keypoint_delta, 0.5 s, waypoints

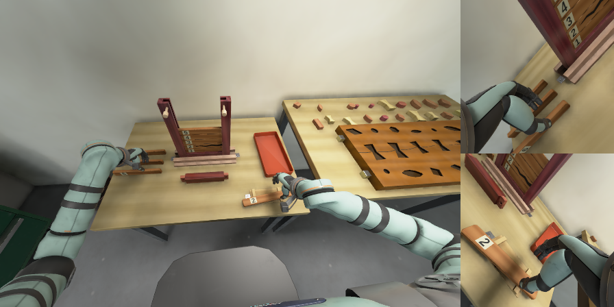R 194 545 242, 0 100 0, -22 0 98, 49, tips 13 8 104, 18 70 105, 4 70 106. L -345 536 341, 2 100 -5, 3 -5 -100, 29, tips 13 -19 105, 18 -61 105, 3 -60 105. Base. Camera 1345, 1 80 60, 100 -2 0

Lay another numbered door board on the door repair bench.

R501500500498500505500500496t499500499i500500500m500500500 L653414503498501498497500507t500500500i500501500m500500500 B500500500
